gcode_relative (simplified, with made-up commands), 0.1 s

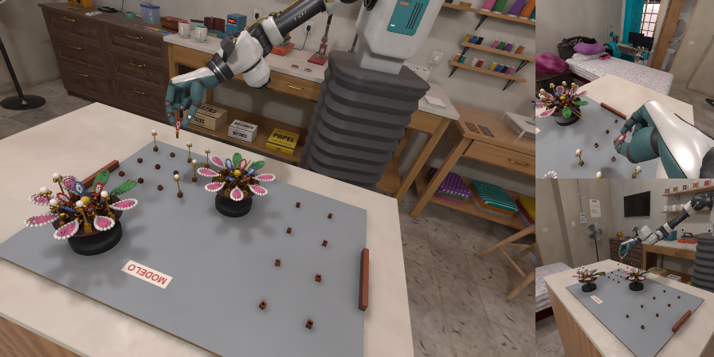R 434 -561 162, 50 -6 -86, 0 -100 7, 4, tips 15 34 125, 15 62 126, 7 44 70, -10 41 62, -21 40 57. Base. Camera 1015 -361 475, -80 5 -60, -7 98 16

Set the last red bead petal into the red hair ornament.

G91 G1 X8.0 Y4.2 Z0.8 A0.0 B0.1 C3.8 S0.0
